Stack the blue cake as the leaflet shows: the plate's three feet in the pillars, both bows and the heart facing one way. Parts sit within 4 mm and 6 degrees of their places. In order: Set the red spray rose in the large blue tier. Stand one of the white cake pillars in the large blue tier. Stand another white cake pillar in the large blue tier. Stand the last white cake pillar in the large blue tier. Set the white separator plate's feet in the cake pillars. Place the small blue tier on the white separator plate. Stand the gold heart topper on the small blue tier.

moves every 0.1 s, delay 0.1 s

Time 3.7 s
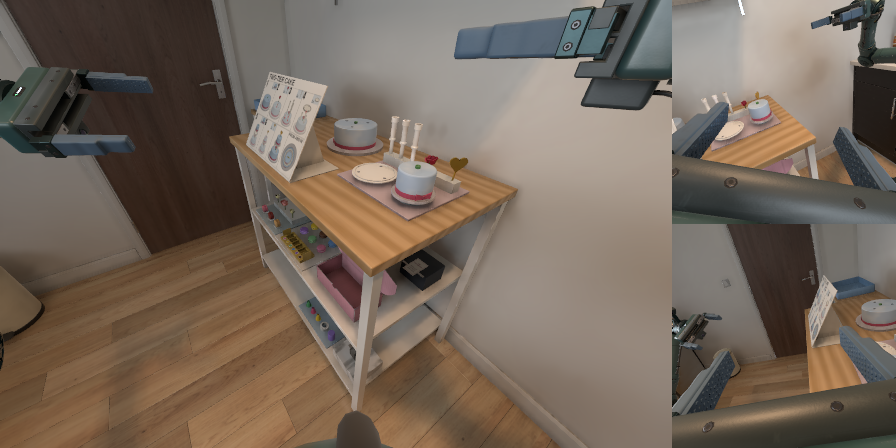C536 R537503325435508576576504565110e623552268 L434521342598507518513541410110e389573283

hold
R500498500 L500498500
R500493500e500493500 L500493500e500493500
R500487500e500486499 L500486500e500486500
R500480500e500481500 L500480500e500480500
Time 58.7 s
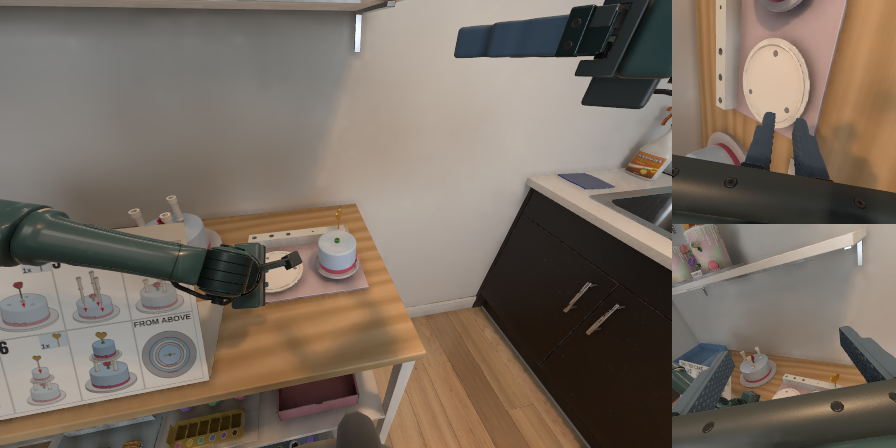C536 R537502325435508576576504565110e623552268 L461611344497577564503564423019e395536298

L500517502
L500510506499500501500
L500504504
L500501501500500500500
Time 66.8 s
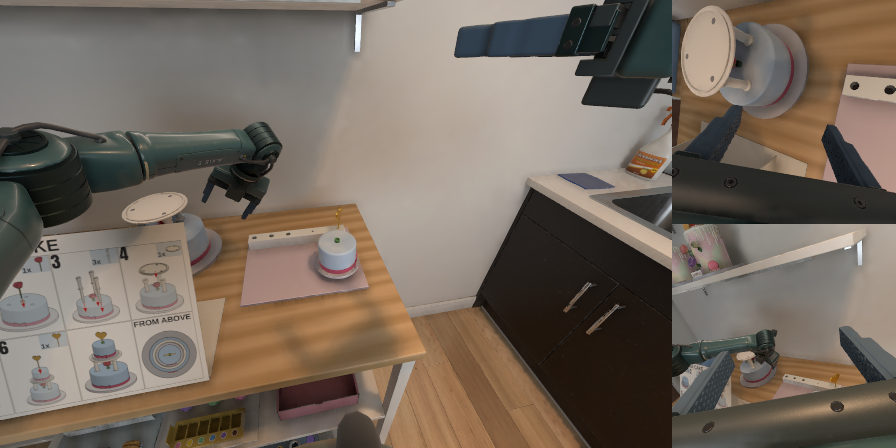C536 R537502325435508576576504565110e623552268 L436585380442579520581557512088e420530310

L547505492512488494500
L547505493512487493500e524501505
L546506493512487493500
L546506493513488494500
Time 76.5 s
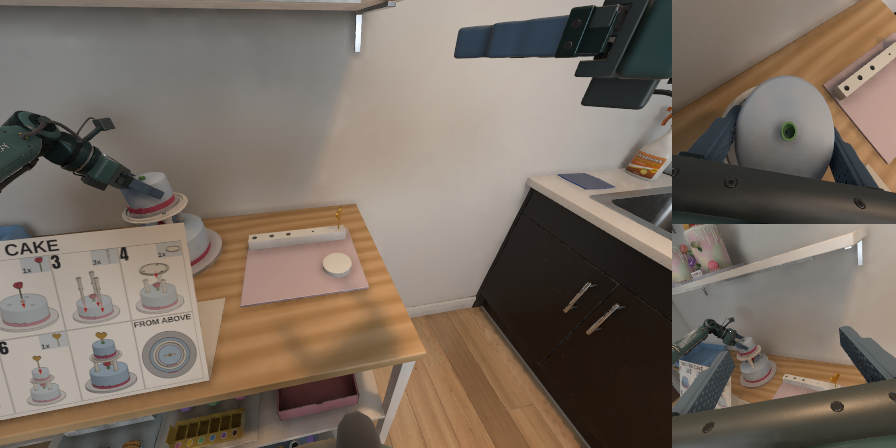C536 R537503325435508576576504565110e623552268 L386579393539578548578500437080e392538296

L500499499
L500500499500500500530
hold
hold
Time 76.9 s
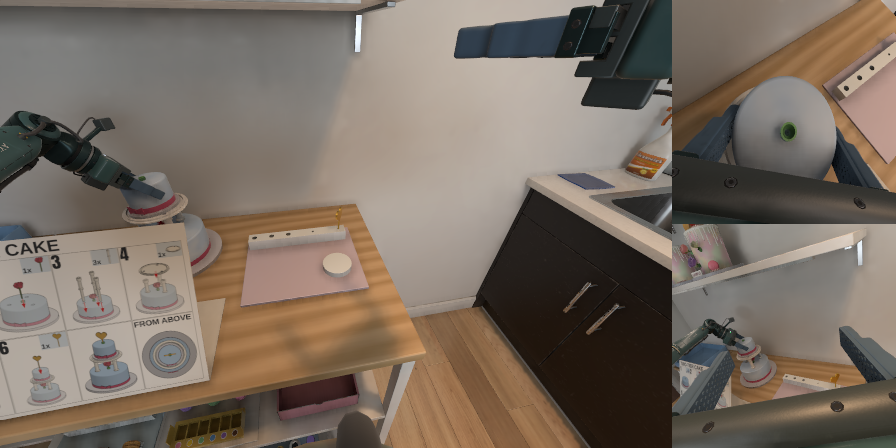C536 R537503325435508576576504565110e623552268 L386579393539578548578500437095e392539296

L500501500
hold
hold
L499499499
L495491494
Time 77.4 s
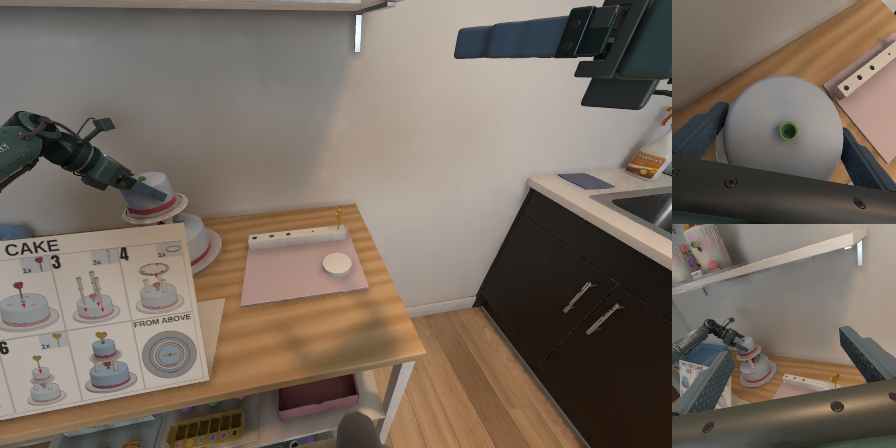C536 R537503325435508576576504565110e623552268 L386579393539578548578500437110e392539296

L491482489
L490479486
L493479488500500500496
L502481493
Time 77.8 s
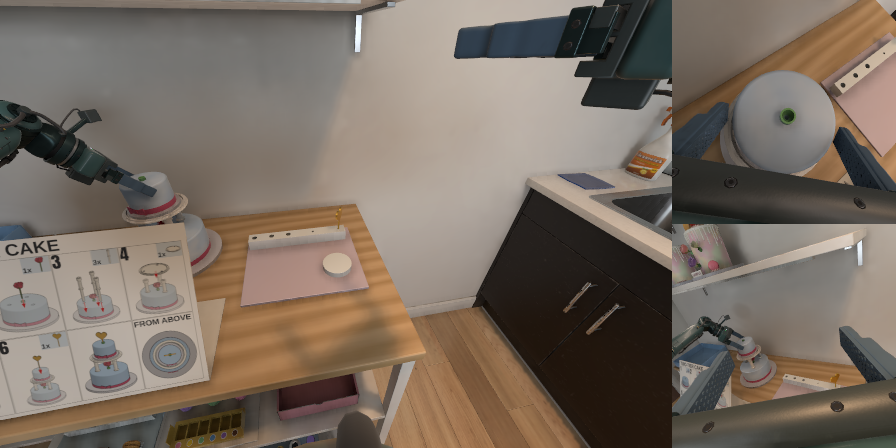C536 R537503325435508576576504565110e623552268 L383573389539578548578500437110e388536292

L514481498
L529478503501499500500e495487493
L541477505501498499500
L549482505502497498496
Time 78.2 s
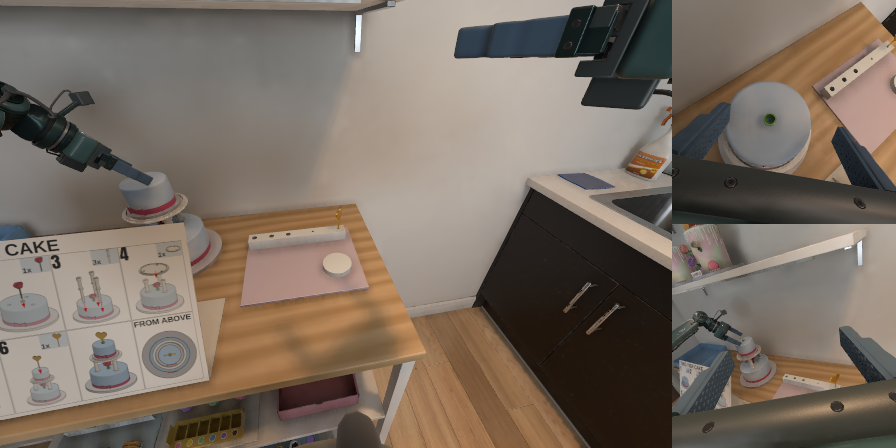C536 R537502325435508576576504565110e623552269 L391563388538578549579501438106e385530287

L552488506502496498500
L553495506502495499496
L554501506502495499500
L553507506502496498496
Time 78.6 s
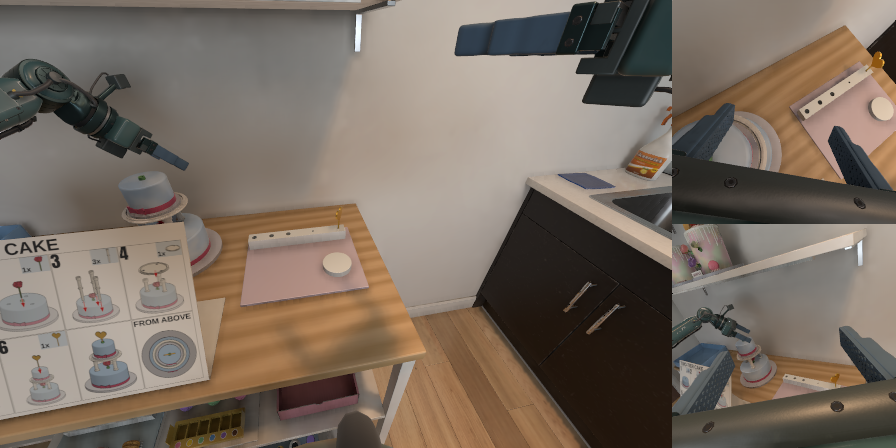C536 R537502325435508576576504565110e623552269 L411558390537577553582501443098e384528286

L552513507502496498500
L551518506502496498496
L550519506502495498500e512498512
L549522505502495498496e515496514
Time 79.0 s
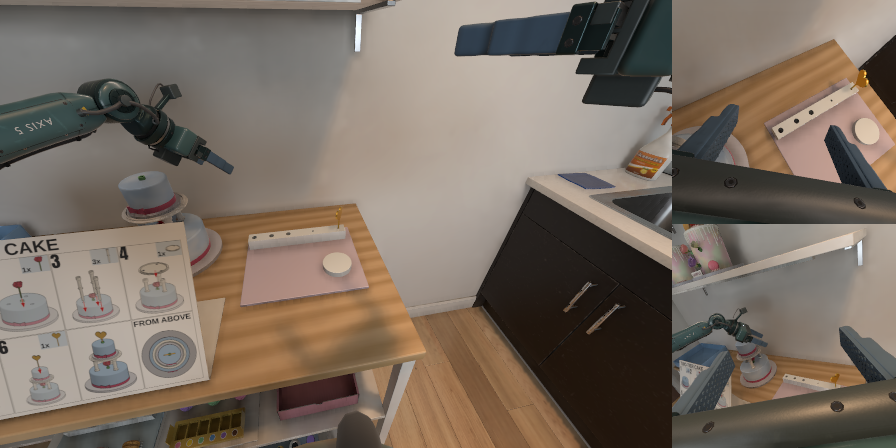C536 R537502325435508576576504565110e623552268 L436565392535574558586500449090e389528291

L549524505502496498500e518497516
L547526505502496498496
L546526505502495498500
L546527505503495498496
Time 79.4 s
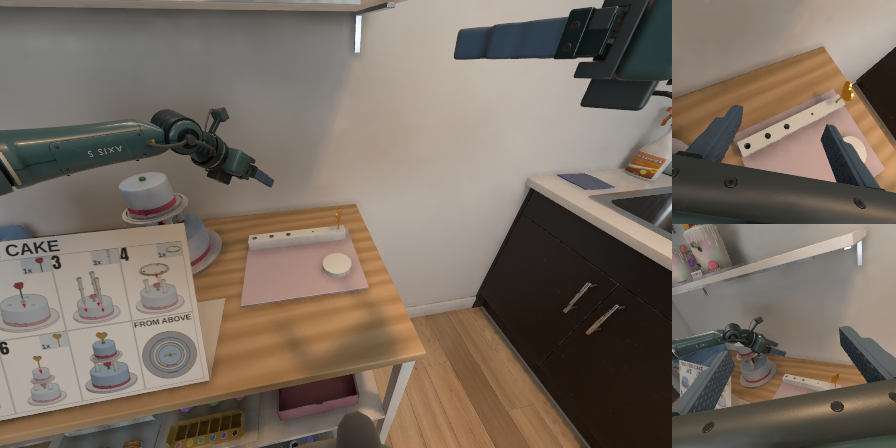C536 R537503325435508576576504565110e623552268 L457576394532571562589499455082e398528299

L546527505503495499500
L546527505502496499496
L546526505502496498500
L545526505501496498496e538512518
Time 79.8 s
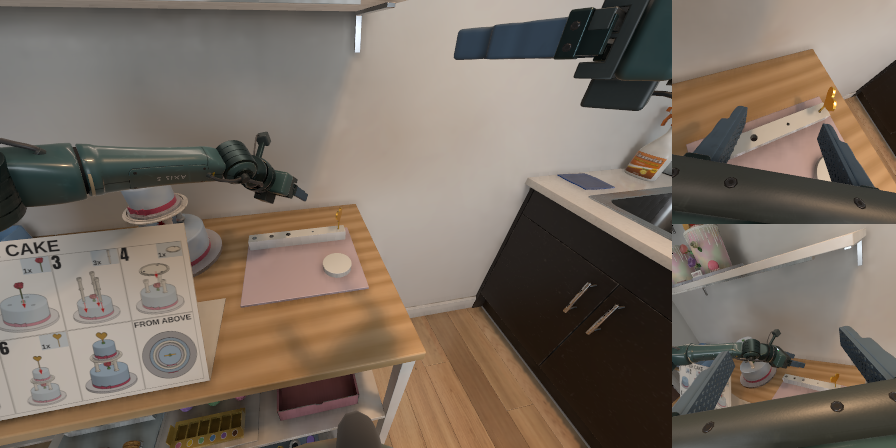C536 R537503325435508576576504565110e623552268 L474586396529569567592500460074e408530305

L543523506501497499500
L535517505501498500496
L524512505
L513510508500500499496
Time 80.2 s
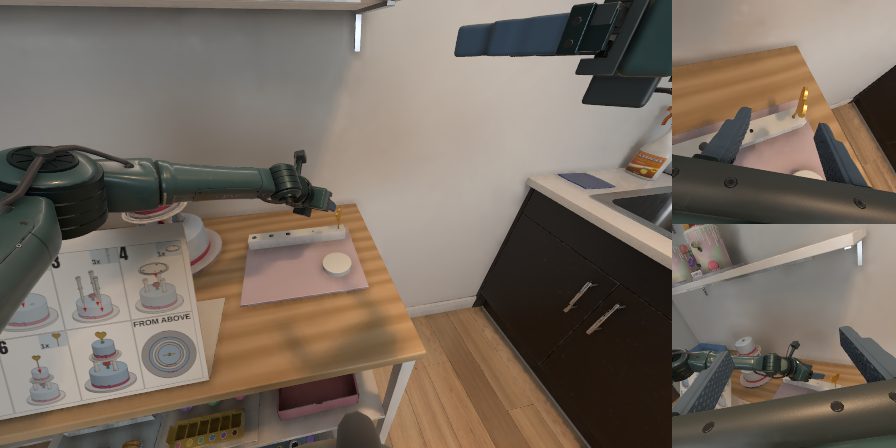C536 R537502325435508576576504565110e622552269 L493596398527567569593499464066e425536312

L506510510500500499500
L502506507500500500496
hold
L500500500500500500496
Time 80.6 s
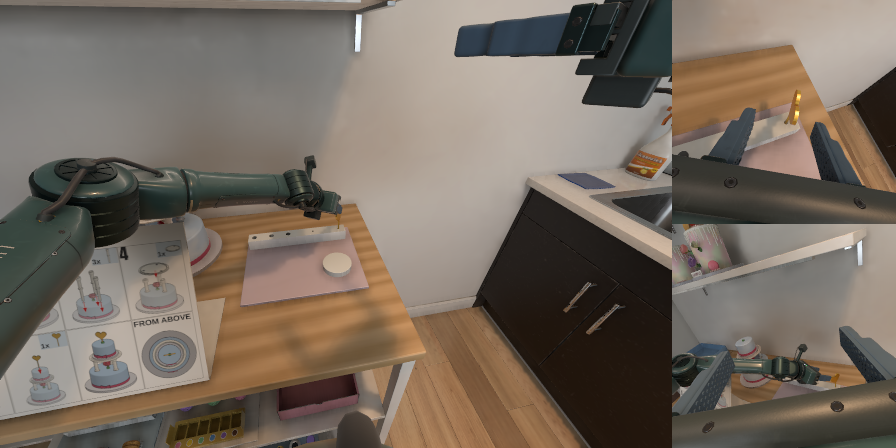C536 R537502325435508576576504565110e623552268 L496599401528567569593498464058e429539313

hold
L501501500501500500476
L507507502501499501500
L513514505501499502500
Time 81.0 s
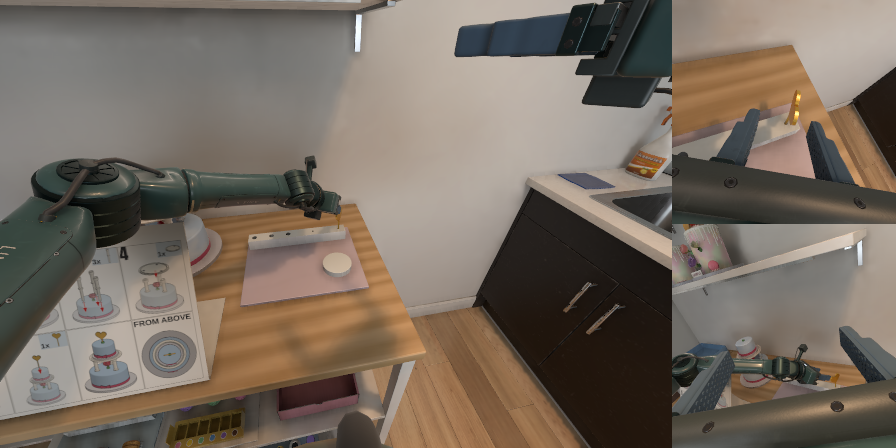C536 R537502325435508576576504565110e623552269 L496599401528567569593498464045e429539313

L514515507501499502500
L511514509501499502490
L508514513
L506517516
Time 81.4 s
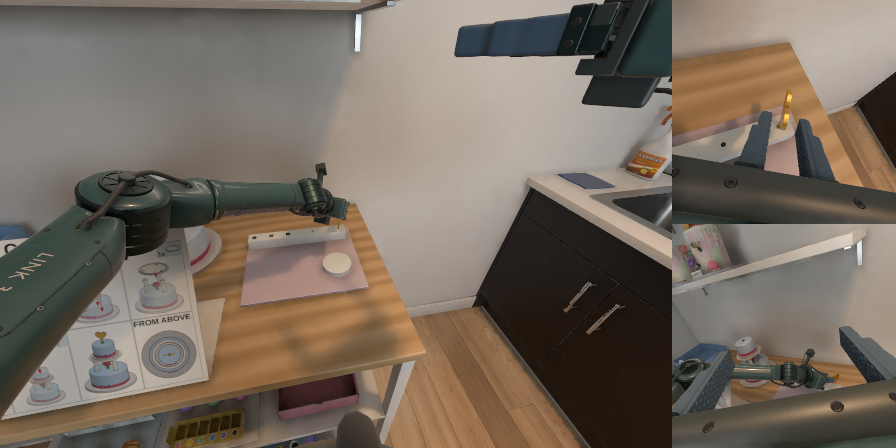C536 R537502325435508576576504565110e623552269 L502605404525566571594502465021e438544314

L505515516
L504512513
L502506507
L500503503
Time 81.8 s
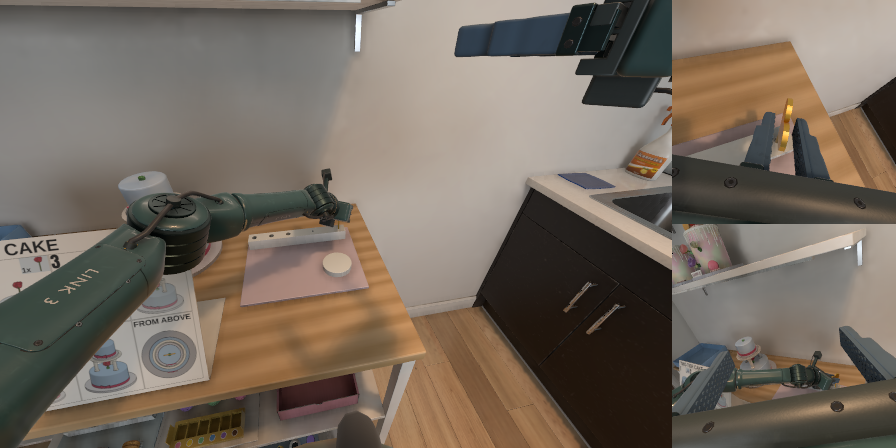C536 R537502325435508576576504565110e623552268 L504611410525566571594502465020e448552314

hold
hold
hold
L500500500500500500480
hold
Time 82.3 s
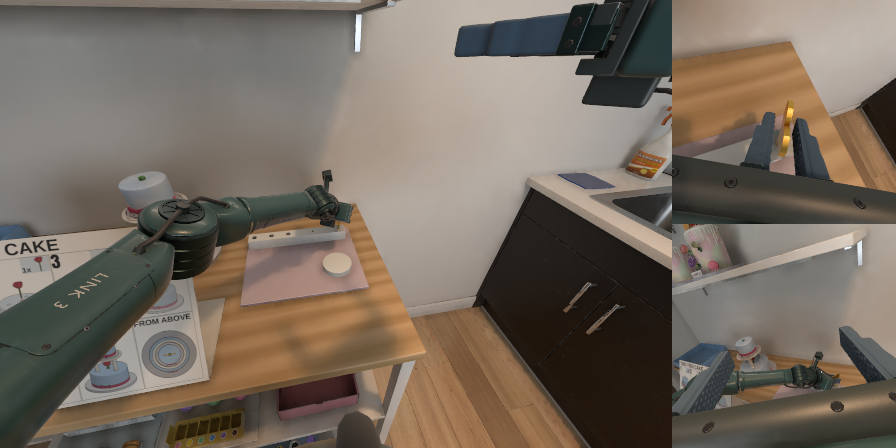C536 R537502325435508576576504565110e623552269 L504612411525566571594502465020e449553314

hold
hold
hold
hold
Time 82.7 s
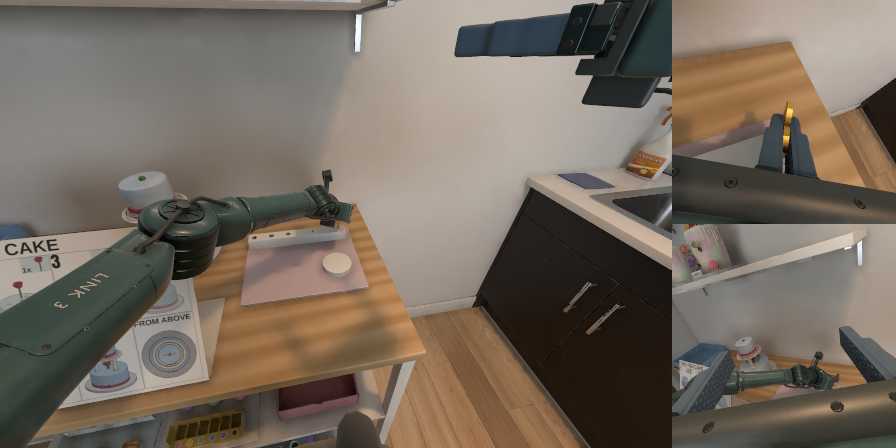C536 R537502325435508576576504565110e623552269 L504612411525566571594502465004e449553314

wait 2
L501488501500500500505
L501476502
L500473501
L497478500
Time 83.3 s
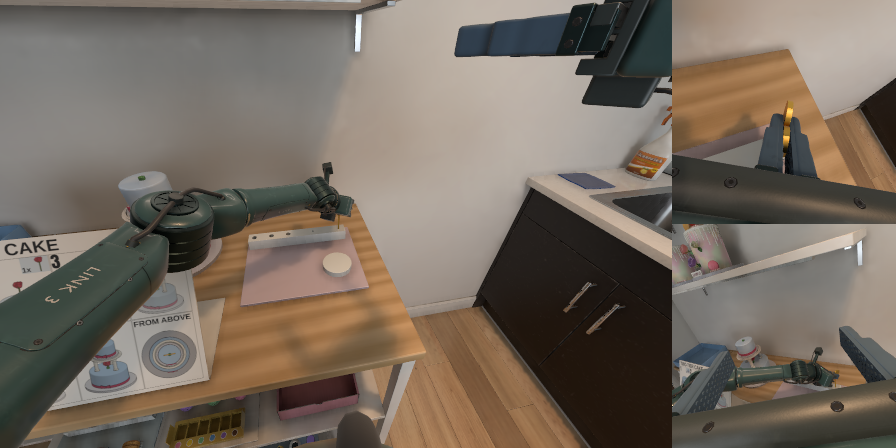C536 R537502325435508576576504565110e623552269 L504606412525566571594502465004e448550314

L488479499500498500500
Re500501500 L477476498500495500500e477476501
L468474496500489500500
L464474495500484500500
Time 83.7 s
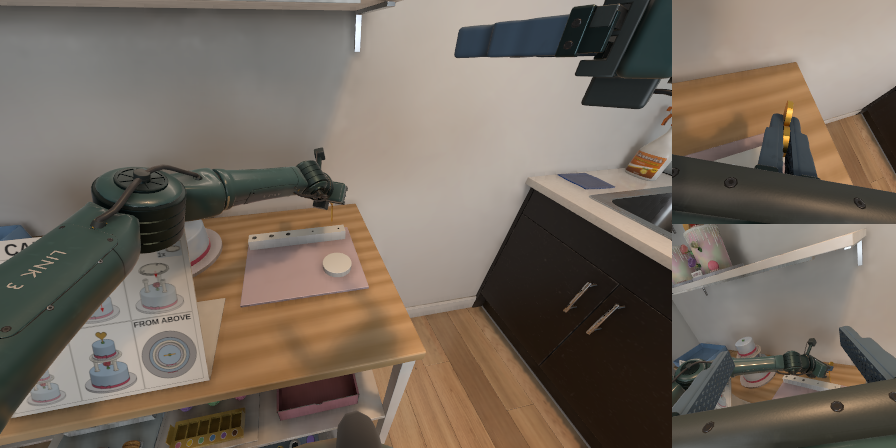C536 R537503325435508576576504565110e623552268 L498596411521566572596502471004e442542315

L464476495501481500500
L465478496501481500500
L466480495501481500500
L465481495500481501500
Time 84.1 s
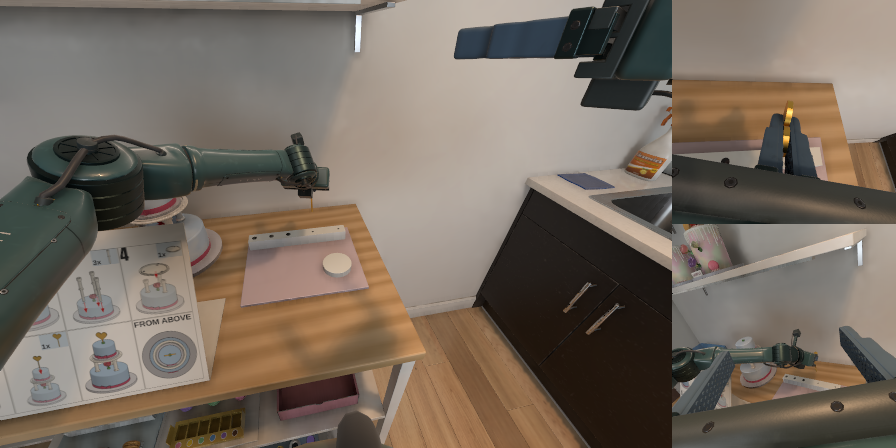C536 R537503325435508576576504565110e622552269 L480585409498565576600502501004e432531313

L465481495500481501500
L465481495500481500500
L465482494501480500500e497487497
L465482494501480500500e498488497
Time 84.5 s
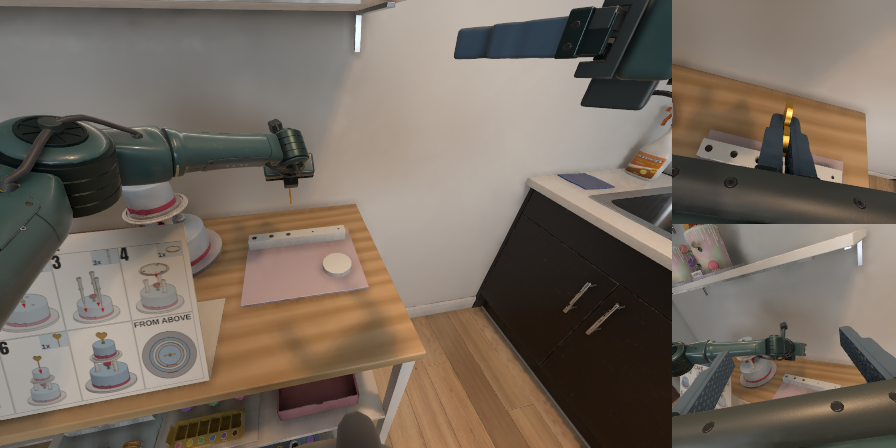C536 R537503325435508576576504565110e622552269 L465577407476564573595502530004e429526312

L465482493500481501500e498490497
L464482493500481501500e498491497
L464483493501481500500
L465483493501481500500
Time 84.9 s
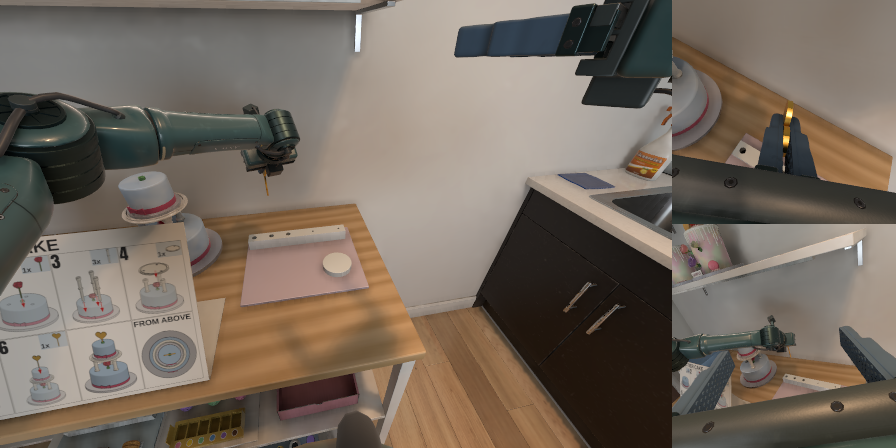C536 R537502325435508576576504565110e622552269 L450569404456563564583502555004e427522310

L465483493500480500500
L465483492500480500500
L465483492501481501500
L465483492501481501500
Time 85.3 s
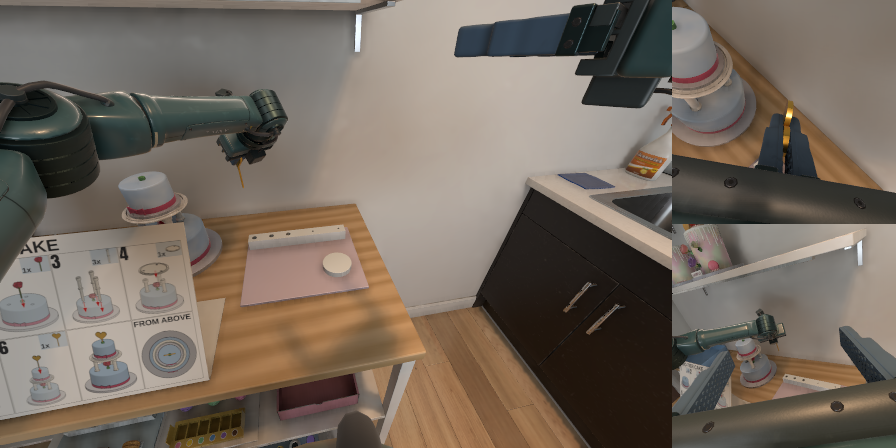C536 R537502325435508576576504565110e622552269 L436562401441563551566502575004e428520310

L466483492501481501500
L466483492501481500500
L466483491500481500500
L465482491500481501500
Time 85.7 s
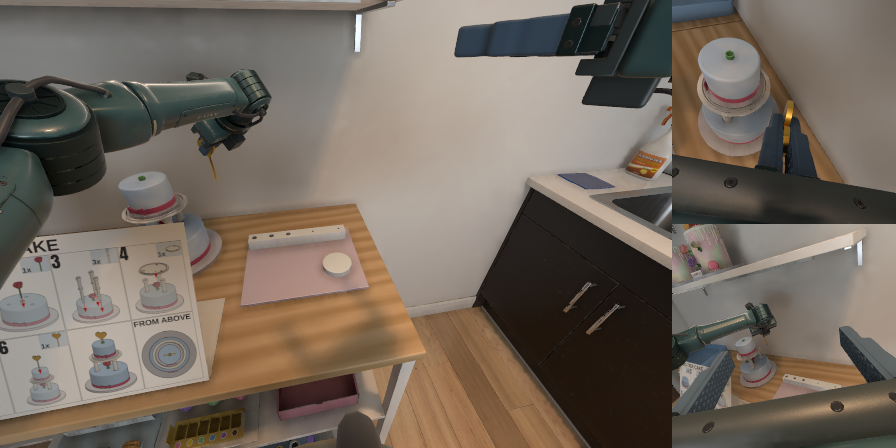C536 R537502325435508576576504565110e622552269 L421555398429562533543501590004e430520310

L463480491501484501500
L462478492501487501500
L469482494500492500500
L482489496500497500500
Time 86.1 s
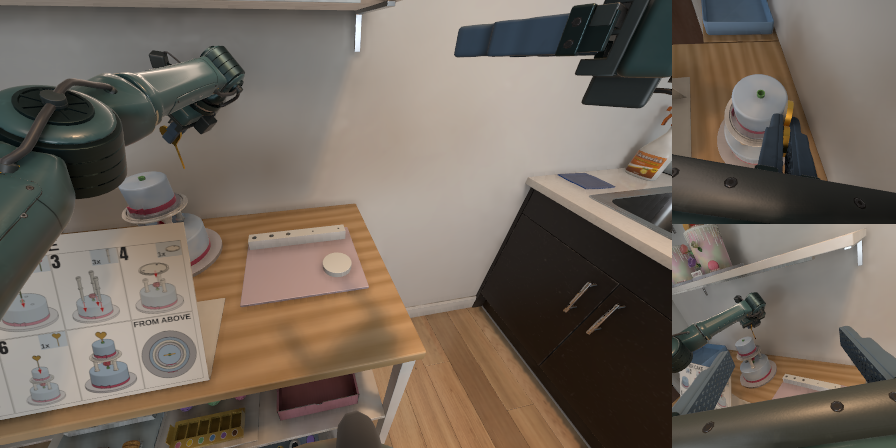C536 R537502325435508576576504565110e622552269 L404546394423562516521501598004e435522312

L492494499
hold
hold
hold
L487502498
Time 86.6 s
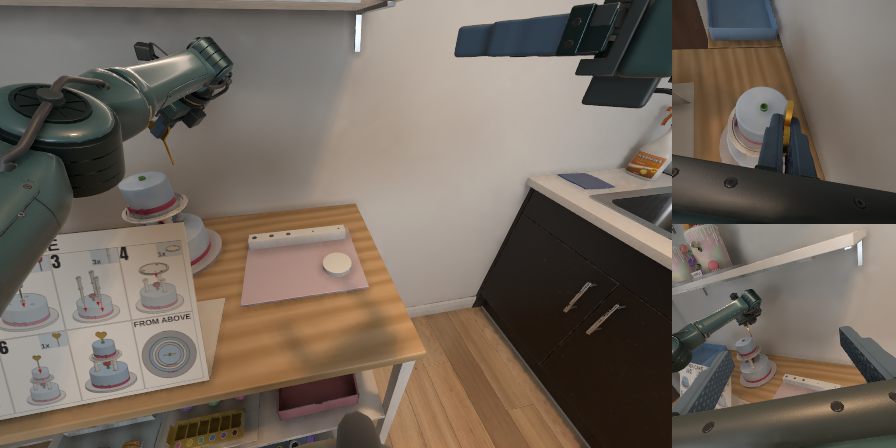C536 R537502325435508576576504565110e622552269 L402544394423561516521500598004e434521311

L473504496
L463505494500499500500
L461506494
L467506495
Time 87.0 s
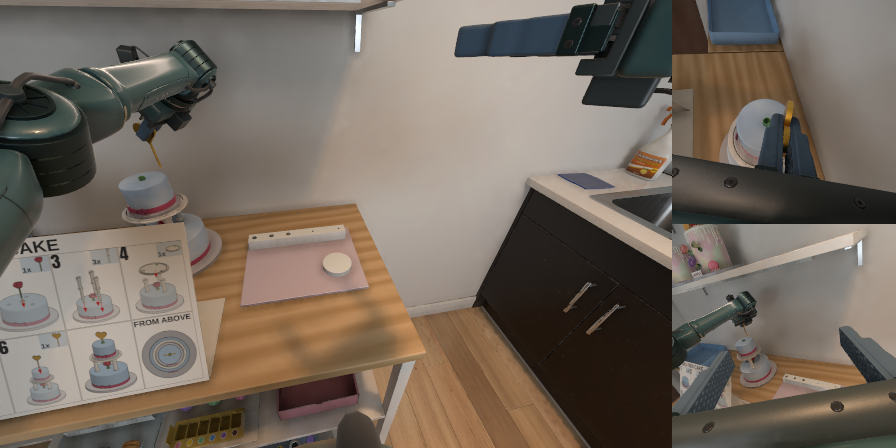C536 R537502325435508576576504565110e622552269 L393545392423561515520501598004e426520310

L477506497
L488508498
L496511499500500501500
L500513500
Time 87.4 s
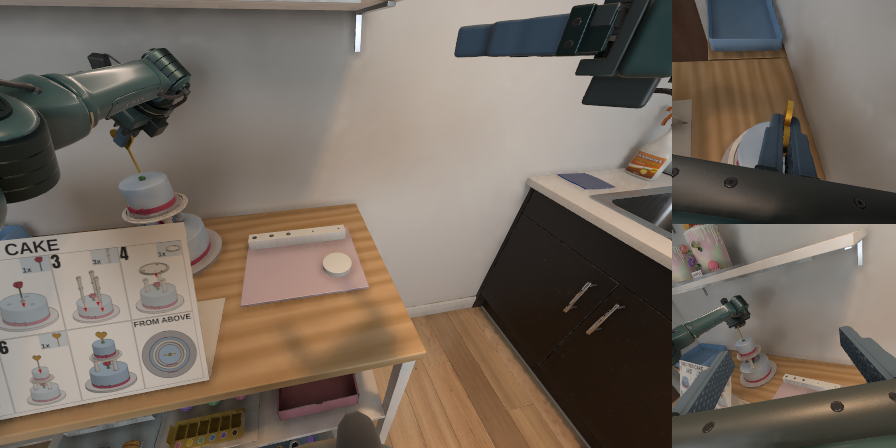C536 R537502325435508576576504565110e622552269 L382548391422561515520501598004e418521308

L500514500
L500516500
L500518500
L500519500
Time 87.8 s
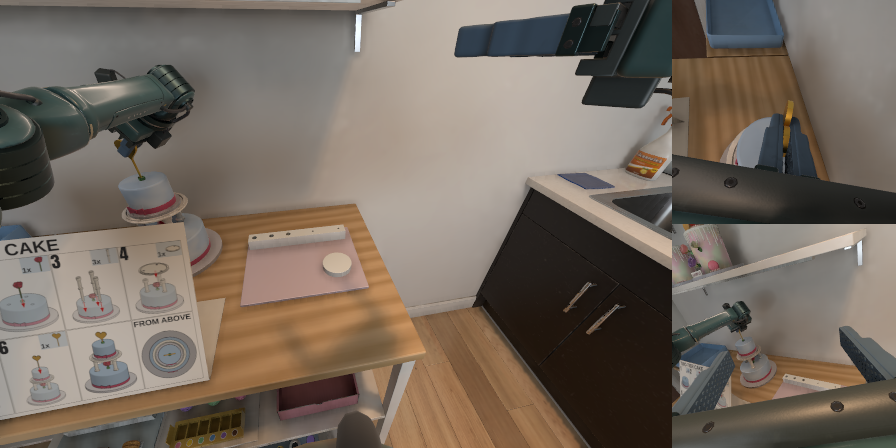C536 R537502325435508576576504565110e622552269 L382554391422561515520501598004e416523308

L500517500
L500510500
L500503500
hold
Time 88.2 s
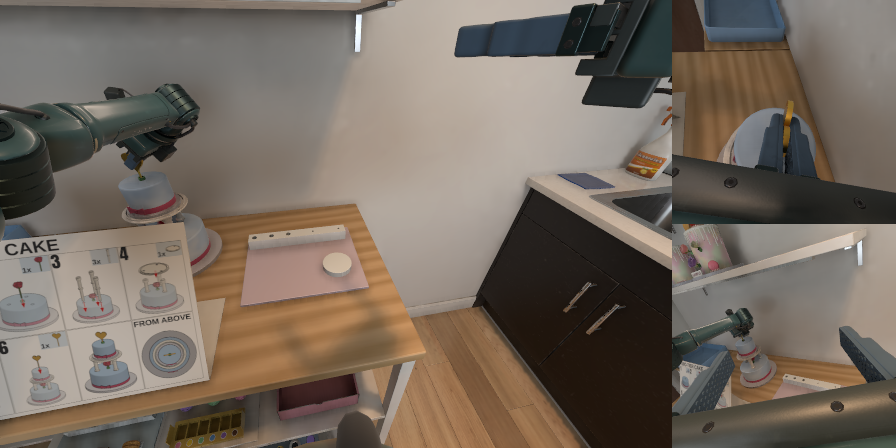C536 R537502325435508576576504565110e622552269 L382561391422561515520501598004e415525308

hold
L500500500500500500515
hold
L500500500
hold
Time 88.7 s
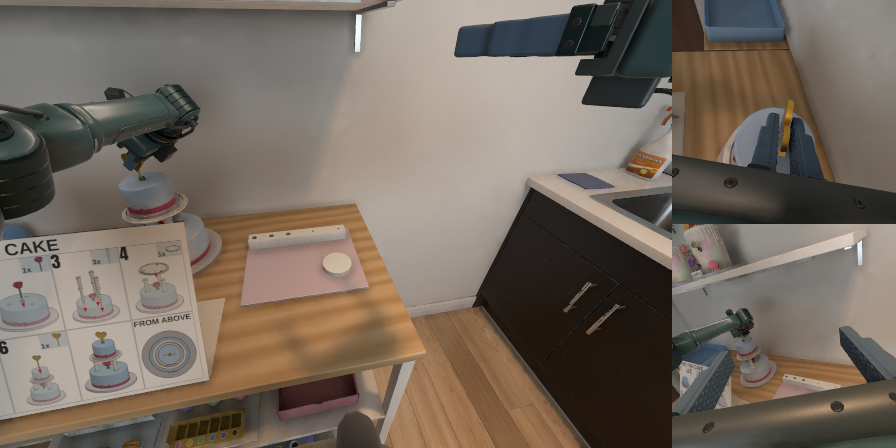C536 R537502325435508576576504565110e622552269 L382561391422561515520501598020e415525308

L505496499
L514489498
L523483496500500500540
L530481495
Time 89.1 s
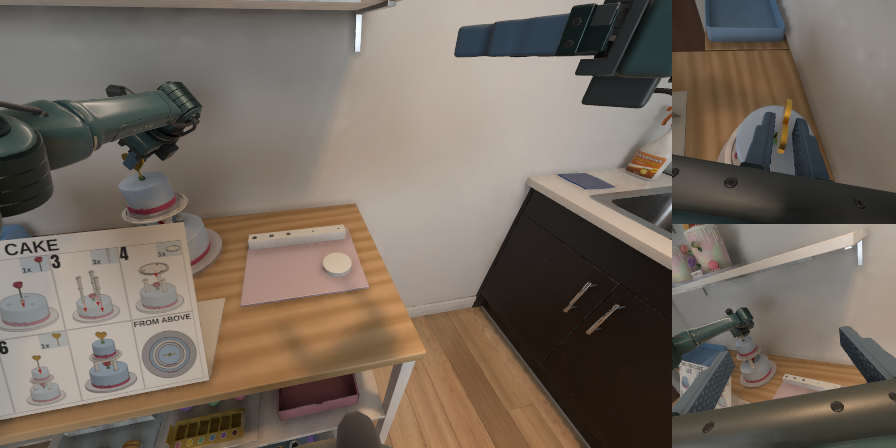C536 R537502325435508576576504565110e622552269 L384559390422561515520501598019e415524307

L537484493
L543491492
L541497493e513490501
L532502495
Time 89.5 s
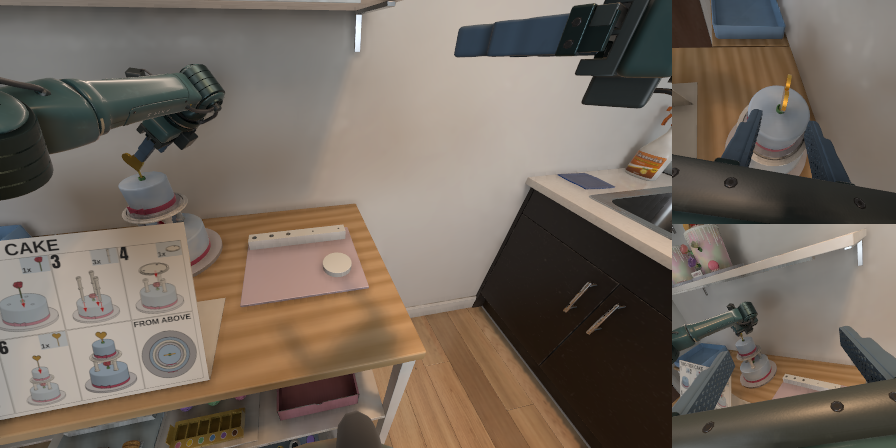C536 R537502325435508576576504565110e622552269 L400553387422560515520501598050e419519307

L518503496
L507503498
hold
hold
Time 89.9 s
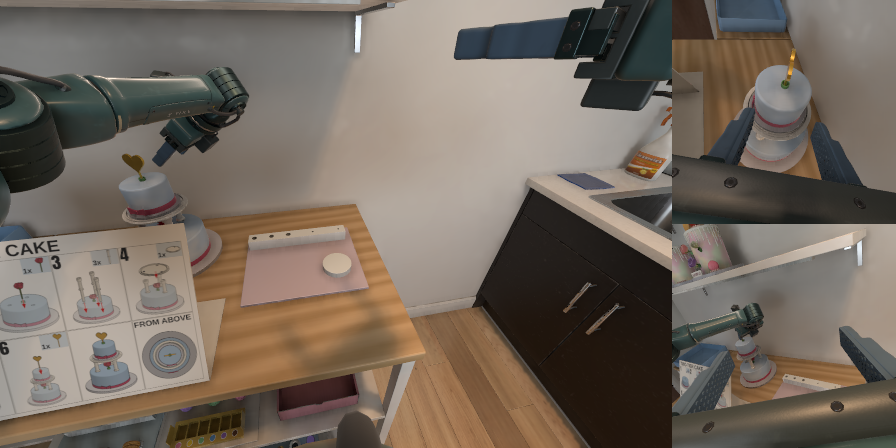C536 R537503325435508576576504565110e622552269 L409554385422560515520501598059e422518308

hold
hold
hold
hold
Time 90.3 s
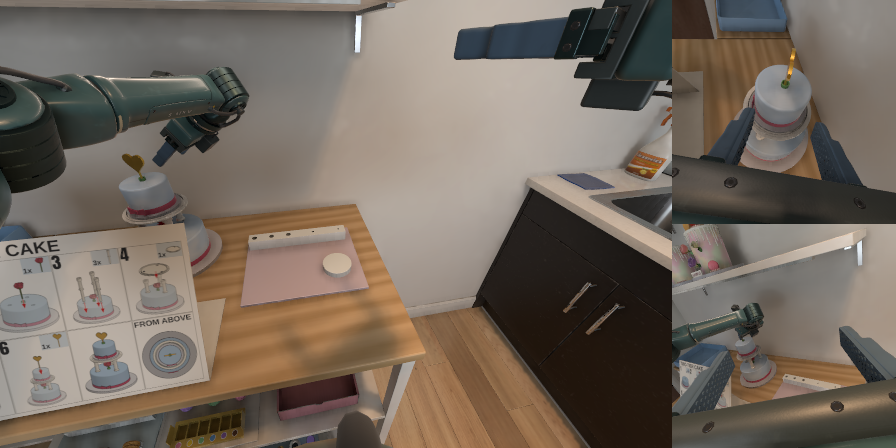C536 R537503325435508576576504565110e622552269 L409554386422561515520501598059e422518308

hold
hold
hold
